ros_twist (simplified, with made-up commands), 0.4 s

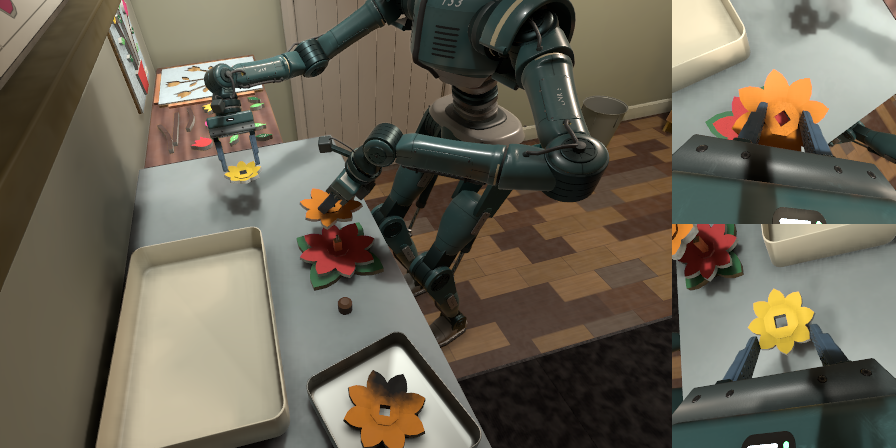R 606 -79 116, 8 57 -82, 99 -15 -1, 70. L 474 173 127, 34 -46 -82, -80 -60 0, 46. Base. Camera 736 822 702, -28 -68 -68, -90 43 -5

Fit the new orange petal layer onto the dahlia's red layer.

right_twist: {linear: {x: 0.000, y: 0.000, z: 0.000}, angular: {x: 0.00, y: 0.00, z: 0.00}}
right_gripper: {position: 0.068}
left_twist: {linear: {x: 0.023, y: 0.103, z: -0.052}, angular: {x: 0.00, y: 0.00, z: 0.00}}
left_gripper: {position: 0.044}
cmd_vel: {linear: {x: 0.000, y: 0.000}, angular: {z: 0.000}}
